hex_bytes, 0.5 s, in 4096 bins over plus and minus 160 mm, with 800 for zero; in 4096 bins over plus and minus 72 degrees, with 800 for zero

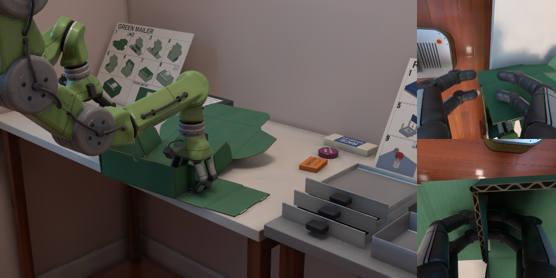R -42 596 1336, 0 100 1, -78 0 63, 0, tips 18 -8 128, 18 6 128, -18 6 128, -18 -5 128. L -298 480 1461, 15 98 13, 69 -20 70, 30, tips 18 23 130, 18 -23 131, -18 -22 130, -18 22 131. Base. Camera 1373, 0 33 95, 100 1 0

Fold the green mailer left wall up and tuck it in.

800800800800800800FEE8008008008008008008008008008008008007988CE88079479CA32C3F800800800800800800800800800800800800800800800
